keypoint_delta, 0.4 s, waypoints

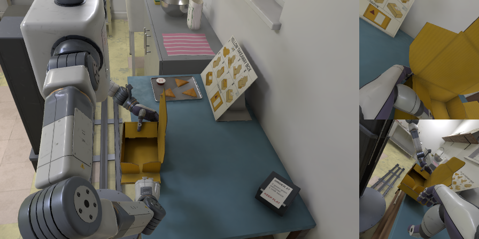R -58 850 539, -3 96 26, -11 -26 96, 60, tips 15 10 125, 21 84 125, 4 85 125, -13 85 122, -28 87 109. L -55 898 929, 24 27 -93, -95 -12 -28, 96, tips 16 9 123, 21 -106 124, 4 -107 125, -13 -107 121, -29 -105 102. Base. Camera 1761, 5 67 74, 100 -8 0

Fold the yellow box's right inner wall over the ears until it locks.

R476561501500502525531482528t500500500i500500500r500500500l500501500 L500500500504501502496499499t497499500i500500500m500500500r500501500l500500500 B500500500
